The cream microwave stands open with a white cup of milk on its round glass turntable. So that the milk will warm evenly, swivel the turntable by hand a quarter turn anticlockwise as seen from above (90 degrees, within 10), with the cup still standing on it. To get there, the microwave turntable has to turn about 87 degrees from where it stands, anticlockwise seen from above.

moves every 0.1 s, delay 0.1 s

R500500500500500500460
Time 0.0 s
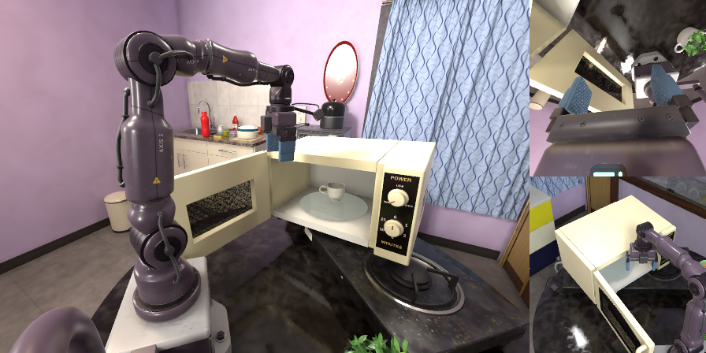C521 R506543394500600500528500404094e452493341

R501506502501498498460
R504514506503496496460
R506524510504493493460
R508532514505491490460
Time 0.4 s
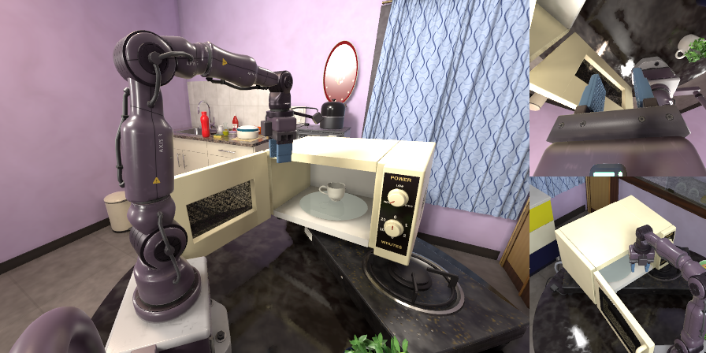C521 R508549396506600504534502406025e452493341

R508536516506489488475
R508537516507489488500
R509537516507489488500
R509536517507489488500
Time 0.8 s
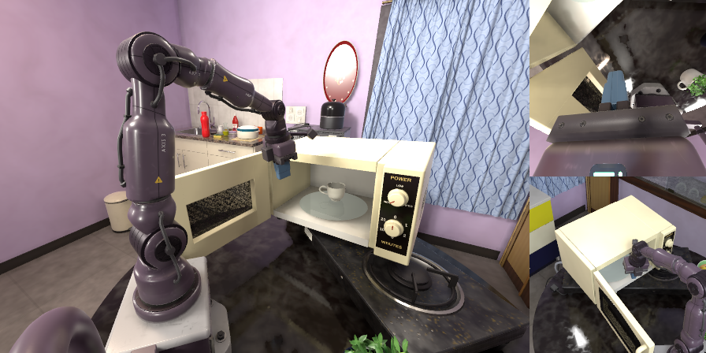C521 R511565403522596516549503413000e453493343

R510534518507489488500
R511533519507489488500
R513531521507489488500
R514529523507489488500
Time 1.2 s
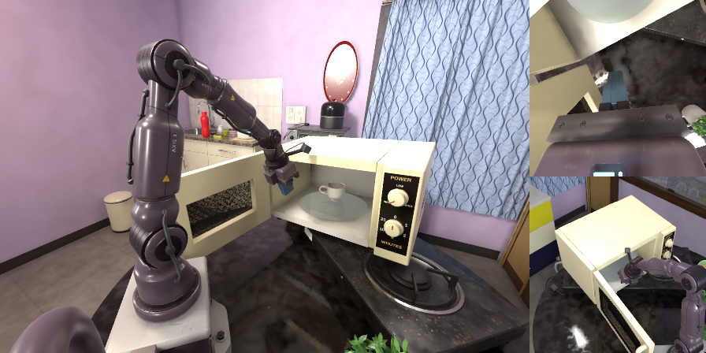C521 R516580412534589530563501423000e459495349

R517527525507489488500
R519525528507489488500
R520521528507490489500
R520516526506492491500
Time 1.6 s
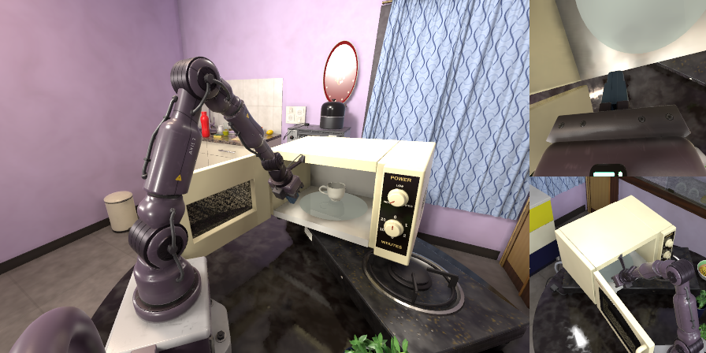C521 R524591423543579545575497434000e467500362

R518510522504494493500
R514506517503495495500
R509503511502497496500
hold
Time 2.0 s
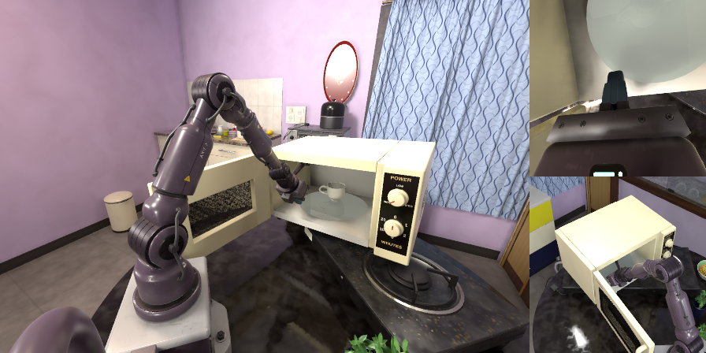C521 R530594431545573552579494439000e471504369

hold
hold
hold
R504503504
R507507510
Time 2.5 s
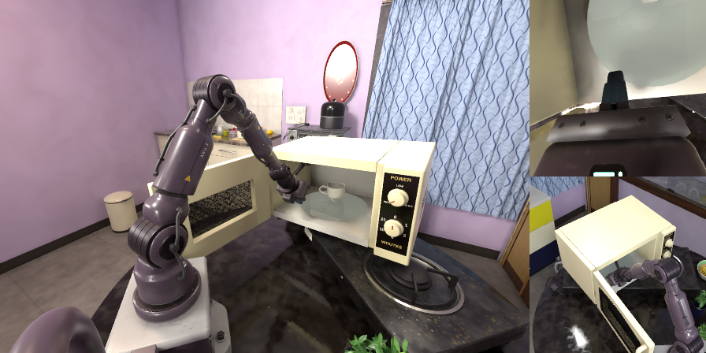C521 R531594432546572552579493439000e472505370

R510510515
R512510517500499500500
R511509514
R507508510
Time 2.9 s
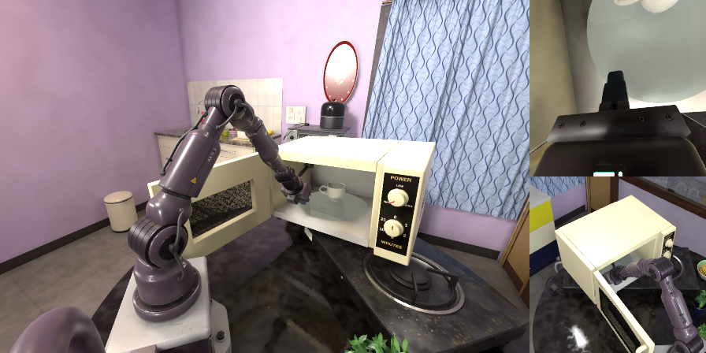C521 R535599438545572552580493440000e477510375

R504509505
R502509501
R501505498
R501503495500501500500
